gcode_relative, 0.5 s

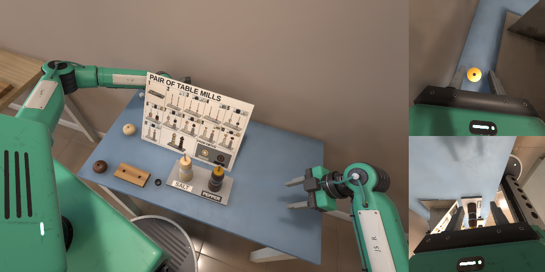R 482 -342 182, -22 45 -86, -90 -44 0, 60. L 689 170 23, 25 -65 -72, -93 -37 1, 51. Base. Camera 158 -213 806, 46 28 -84, 57 -82 4

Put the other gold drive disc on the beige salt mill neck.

T2 G91 G1 X1.2 Y-1.2 Z-6.5 A0.0 B0.0 C0.0 S18.1
